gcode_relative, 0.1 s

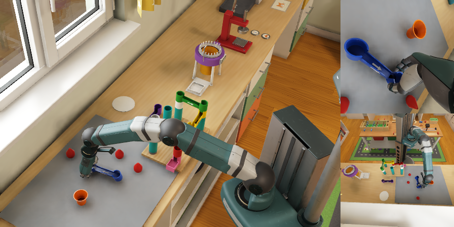R 492 -523 44, -37 -48 -79, 73 38 -57, 33, tips 16 22 123, 21 70 124, 4 70 125. Base. Camera 854 676 1573, -37 -61 -70, -88 48 5

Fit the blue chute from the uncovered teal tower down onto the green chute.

G91 G1 X0.0 Y0.0 Z3.0 A0.0 B0.0 C0.0 S17.9
M100 (thumb) -0.4 -2.3 0.8
M100 (middle) -0.3 -1.2 -0.1
